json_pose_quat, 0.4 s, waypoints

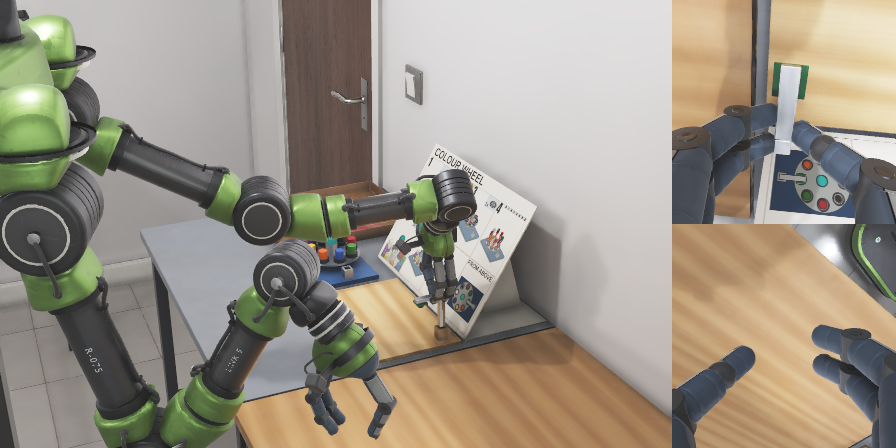R 446 -324 212, 9 1 -100, -77 64 -7, 40, tips 0 -29 145, 12 27 146, -12 28 147. L 739 180 112, 1 -4 -100, -14 99 -5, 7, tips 0 12 145, 12 -12 146, -12 -12 146. Base. Camera 195 -1349 972, 20 89 -40, 97 -23 -2
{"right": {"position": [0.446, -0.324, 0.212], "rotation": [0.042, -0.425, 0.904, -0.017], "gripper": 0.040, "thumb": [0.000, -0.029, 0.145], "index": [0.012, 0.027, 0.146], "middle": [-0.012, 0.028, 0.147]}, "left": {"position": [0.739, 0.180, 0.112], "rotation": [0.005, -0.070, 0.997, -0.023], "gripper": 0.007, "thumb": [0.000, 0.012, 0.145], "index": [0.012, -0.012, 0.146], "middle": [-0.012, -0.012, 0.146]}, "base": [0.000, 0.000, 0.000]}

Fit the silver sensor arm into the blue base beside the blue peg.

{"right": {"gripper": 0.039, "middle": [-0.012, 0.027, 0.147]}, "left": {"position": [0.732, 0.179, 0.139], "rotation": [-0.001, 0.016, 1.000, -0.024], "gripper": 0.000, "thumb": [0.000, 0.001, 0.140], "index": [0.012, -0.002, 0.143], "middle": [-0.012, -0.003, 0.143]}, "base": [0.000, 0.000, -0.001]}
